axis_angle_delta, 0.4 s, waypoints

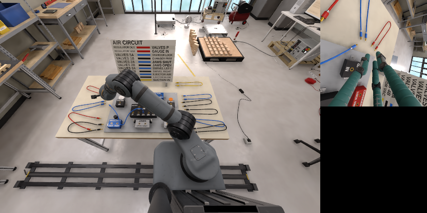R 563 594 139, 53 45 -72, 18 77 61, 24. Base. Head 0 57. Camera 10 169 815, 54 0 -84, 0 -100 0

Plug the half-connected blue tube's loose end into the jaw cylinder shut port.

position: 0.8 1.5 -3.5; rotation: 0.38 0.42 -0.83 8.4
base: 0.0 0.0 0.0
